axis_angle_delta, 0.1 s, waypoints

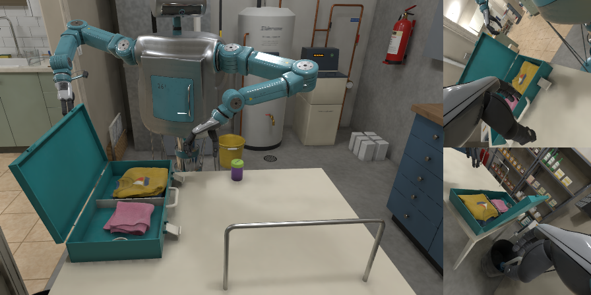R 333 -359 1044, 0 0 -100, 82 57 1, 34, tips 15 23 124, 21 71 125, 4 71 126. L 348 227 980, 24 6 -97, -26 97 0, 75, tips 15 -2 124, 21 -92 125, 4 -92 125. Base. Camera 1228 587 1477, -85 -28 -45, -32 95 1

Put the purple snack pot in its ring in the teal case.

right position: 0.1 0.0 0.0; rotation: -0.60 0.24 0.76 0.4; gripper: 3.4; thumb: 0.0 0.0 0.0; index: 0.0 0.0 0.0; middle: 0.0 0.0 0.0
left position: -0.3 0.9 0.0; rotation: 0.22 0.28 -0.93 0.8; gripper: 7.5; thumb: 0.0 0.0 0.0; index: 0.0 0.0 0.0; middle: 0.0 0.0 0.0
base: 0.5 -1.3 0.5
